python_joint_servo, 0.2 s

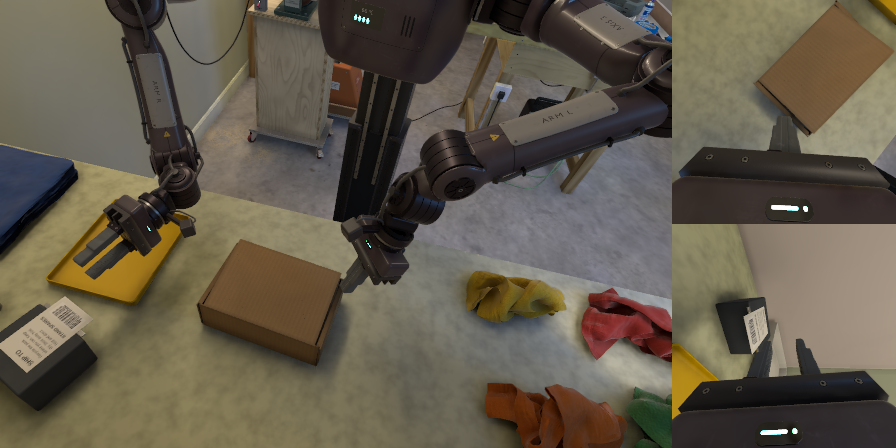R joints 69 41 -137 79 57 -53 1, 641 -314 148, 97 -20 -14, 13 -3 99, 34. L joints 92 42 -116 106 -44 -10 102, 497 101 153, 25 -28 -93, -74 -67 0, 0. Torso joints 854. Base. Camera 897 148 741, -66 -15 -74, -34 93 12
right.servo_j([1.211, 0.724, -2.395, 1.378, 0.993, -0.932, 0.016])
right.gripper.move(0.034)
left.servo_j([1.606, 0.737, -2.019, 1.853, -0.774, -0.182, 1.776])
left.gripper.move(0.000)
torso.move(0.854)
base.move(0.000, 0.000, 0.000)

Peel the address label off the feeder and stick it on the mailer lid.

right.servo_j([1.045, 0.679, -2.238, 1.212, 0.964, -0.845, 0.013])
right.gripper.move(0.029)
left.servo_j([1.575, 0.600, -2.007, 1.842, -0.781, -0.247, 1.888])
